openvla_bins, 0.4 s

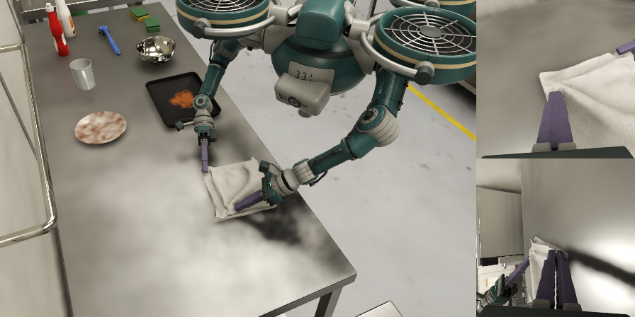R -105 35 1330, 6 94 -34, -4 34 94, 2. L 2 140 1210, -77 46 44, -1 -70 71, 0. Camera 977, 1 -71 -70

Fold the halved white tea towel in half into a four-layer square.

128 128 128 128 128 128 0 143 96 108 127 153 152 0
